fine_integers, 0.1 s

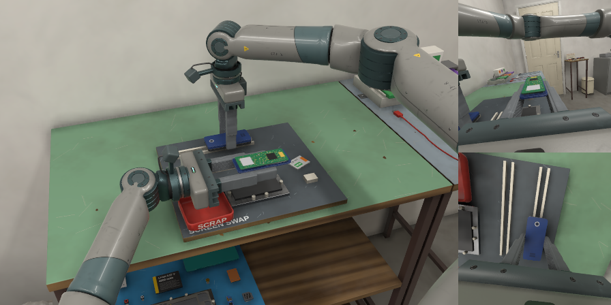R 776 -241 42, 0 0 -100, 93 -37 0, 47. L 569 -176 112, -37 -93 0, -93 37 0, 47. Base. Camera 61 319 671, 63 -50 -60, -63 -78 -1
77595,-24131,4186,-26026,-17594,27,4733,56898,-17646,11212,9269,-13657,9224,4702,0,0,0

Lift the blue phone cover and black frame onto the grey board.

77622,-24101,3756,-26031,-17596,19,3732,56899,-17644,11230,9256,-13653,9228,3746,-6,-7,4
